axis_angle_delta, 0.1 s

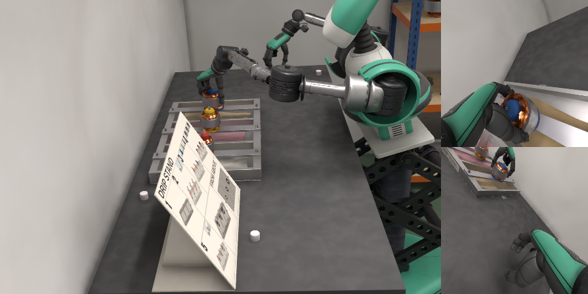R 319 -547 85, 1 -2 -100, 95 30 1, 42, tips 15 18 124, 23 76 126, 6 76 125, -10 40 66, -21 39 60. L 598 -209 96, 4 -1 -100, -69 72 -3, 74, tips 14 -1 125, 23 -90 126, 6 -90 126, -10 -43 56, -22 -42 51. Base. Camera 539 1632 845, 2 -89 -46, -100 1 -7

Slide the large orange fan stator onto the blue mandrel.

right position: -0.1 0.0 0.1; gripper: 4.2; thumb: 0.0 0.0 0.0; index: 0.0 0.0 0.0; middle: 0.0 0.0 0.0; ring: -0.1 0.0 0.0; little: 0.1 0.0 0.0
left position: -0.1 0.0 0.4; gripper: 5.9; thumb: 0.2 -4.4 -0.5; index: -0.2 2.4 -0.1; middle: 0.0 2.4 -0.5; ring: 0.0 0.0 0.0; little: 0.1 0.1 0.0
